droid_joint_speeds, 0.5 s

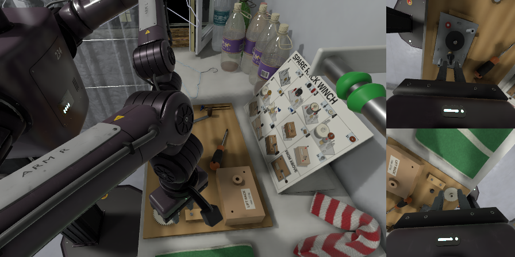R joints 133 58 -127 123 -79 18 21, 403 -261 153, 0 0 -100, -78 -63 0, 33. L joints 114 9 -110 108 -68 17 109, 386 -20 111, 1 0 -100, 98 18 1, 16. Torso joints 722. Base. Camera 411 -460 626, 6 69 -72, 100 -9 0

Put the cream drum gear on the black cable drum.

[-0.35, -0.23, -0.02, 0.29, 0.35, -0.36, 0.64, 0.70, 0.21, 0.42, 0.00, 0.25, -0.09, 0.14, -0.18, 0.85, 0.000, 0.000, 0.000, 0.000]
